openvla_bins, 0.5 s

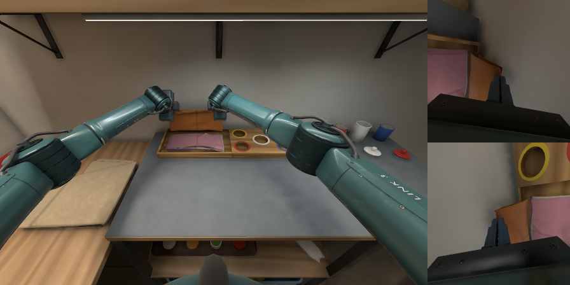R 23 -140 721, 1 -1 100, 1 100 1, 2. L -178 -137 722, -1 -1 100, 0 -100 -1, 2. Base. Head 0 38. Camera 481, 0 -79 -61

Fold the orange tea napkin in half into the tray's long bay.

128 134 128 126 130 127 0 128 134 129 128 128 128 0 128 128 128 128 128
